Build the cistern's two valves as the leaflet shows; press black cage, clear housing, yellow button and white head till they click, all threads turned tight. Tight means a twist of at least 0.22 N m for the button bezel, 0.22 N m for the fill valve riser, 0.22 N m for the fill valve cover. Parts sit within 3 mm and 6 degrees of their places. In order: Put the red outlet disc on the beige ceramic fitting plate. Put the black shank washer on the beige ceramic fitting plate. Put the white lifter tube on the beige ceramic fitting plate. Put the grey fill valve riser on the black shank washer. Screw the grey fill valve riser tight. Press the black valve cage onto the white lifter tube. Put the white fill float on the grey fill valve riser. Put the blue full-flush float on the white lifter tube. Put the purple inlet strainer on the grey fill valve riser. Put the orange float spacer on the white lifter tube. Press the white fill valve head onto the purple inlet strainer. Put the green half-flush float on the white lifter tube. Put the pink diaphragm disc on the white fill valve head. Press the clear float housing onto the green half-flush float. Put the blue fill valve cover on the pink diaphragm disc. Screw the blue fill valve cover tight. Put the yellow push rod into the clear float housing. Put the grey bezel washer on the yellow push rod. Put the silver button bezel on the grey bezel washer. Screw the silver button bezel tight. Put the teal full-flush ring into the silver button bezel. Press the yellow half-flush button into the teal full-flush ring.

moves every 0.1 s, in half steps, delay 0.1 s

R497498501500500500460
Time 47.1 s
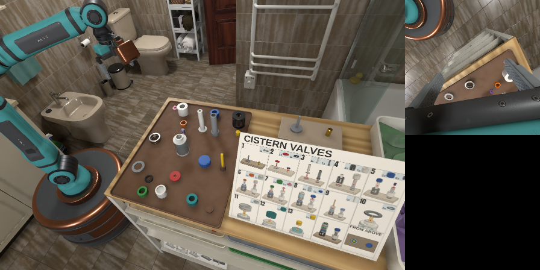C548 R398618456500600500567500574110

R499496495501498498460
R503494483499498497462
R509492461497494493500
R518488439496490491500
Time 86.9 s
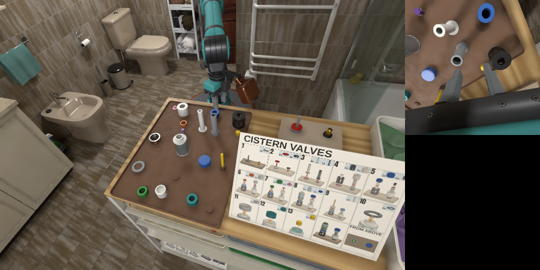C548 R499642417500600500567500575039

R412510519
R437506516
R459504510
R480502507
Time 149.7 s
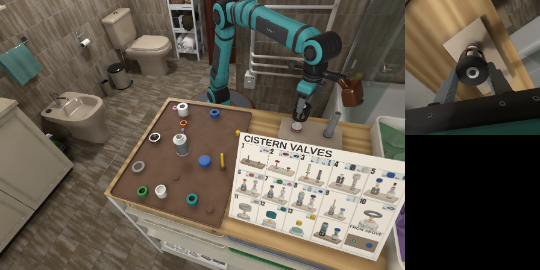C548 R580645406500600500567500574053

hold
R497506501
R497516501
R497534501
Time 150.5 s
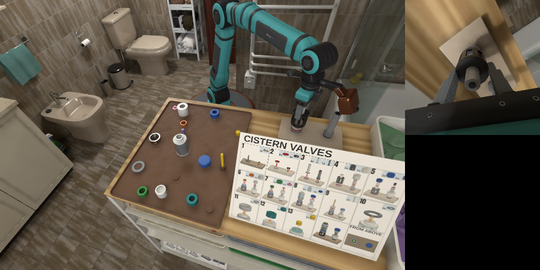C548 R580656406500600500567500574053

R496536502
R497526501
R499516502
R499512502
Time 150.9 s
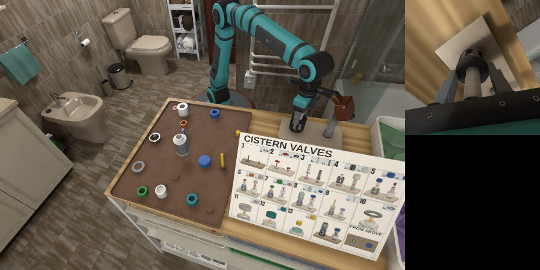C548 R580662406500600500567500574053

R499512502
R499512502
R500514500
R500518500
R500522500
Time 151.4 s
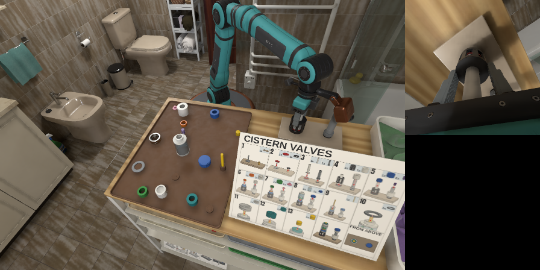C548 R580663406500600500567500574053

hold
hold
R498516499
R497510501
R497504501
R497500501
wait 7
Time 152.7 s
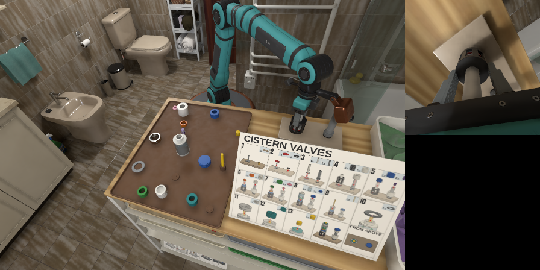C548 R581663406500600500567500574053

R499496502
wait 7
R499496502500500500515
hold
hold
hold
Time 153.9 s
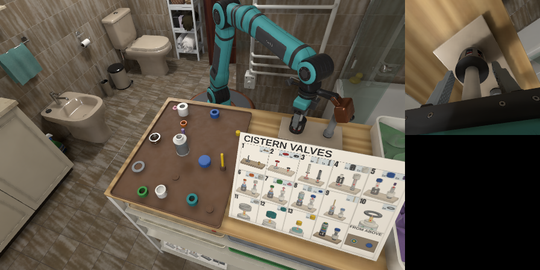C548 R581663406500600500567500574068

R496498502
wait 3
R499496502
R496488502
R491476504
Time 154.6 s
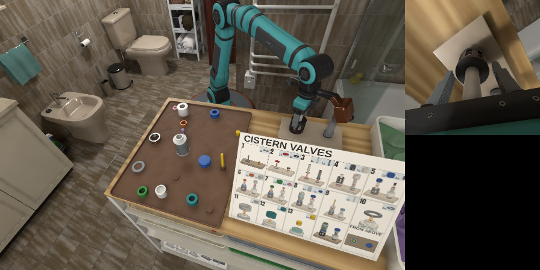C548 R581663406500600500567500574068

R472462511
R448452520
R418452532
R394458541498500499503
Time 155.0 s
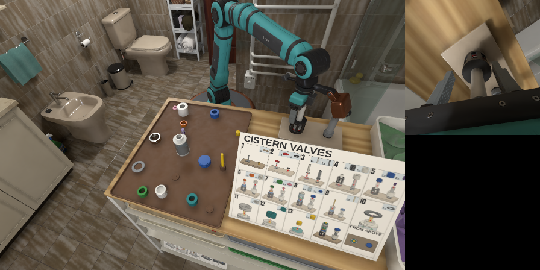C548 R576657408500600500567500574068

R376468547
R372476550
R370484550
R370490550
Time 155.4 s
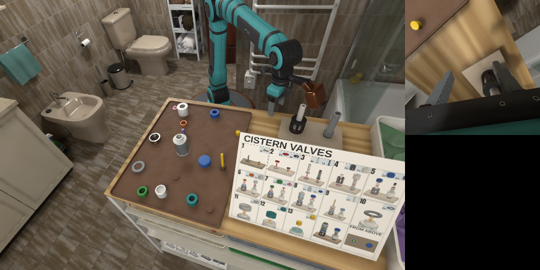C548 R553652416501600500567500574071

R370494550
R370496550
R370500550
R369502552
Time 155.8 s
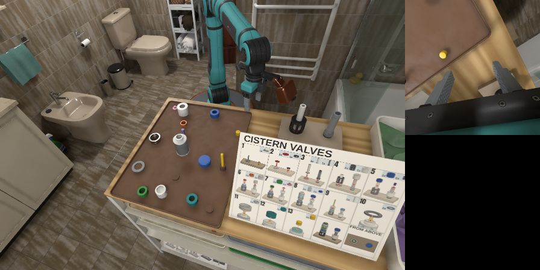C548 R530651424501600500567500574071

R369506552
R369506552
R370508550
R370510550
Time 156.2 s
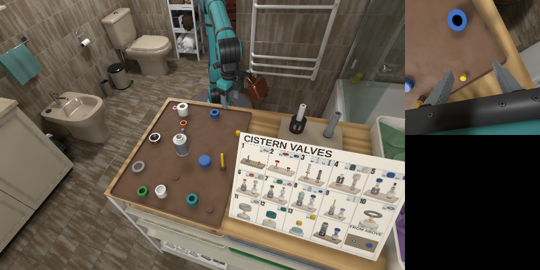C548 R508653432501600500567500574071

R370512550501500503500
R370516550
R370516550
R371518551
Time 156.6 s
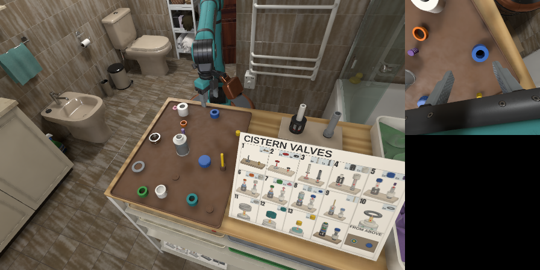C548 R486655440501600500567500574071

R372522550
R379524546
R394524541
R411522535
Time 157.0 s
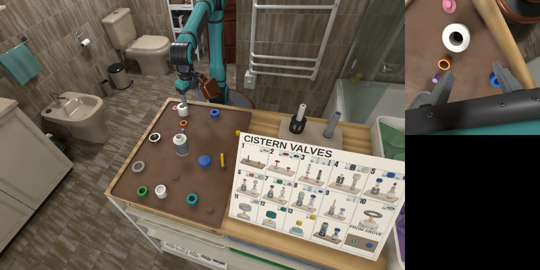C548 R465659448501600500567500574071

R437518528
R457512517
R479506508
hold
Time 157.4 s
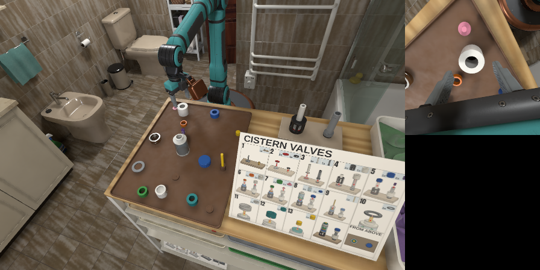C548 R457662451501600500567500574071

hold
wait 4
R503498502
hold
hold
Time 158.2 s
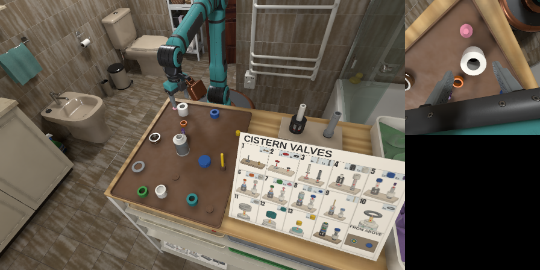C548 R456663451500600500567500574071

hold
R501506503
R501516503
R501534503
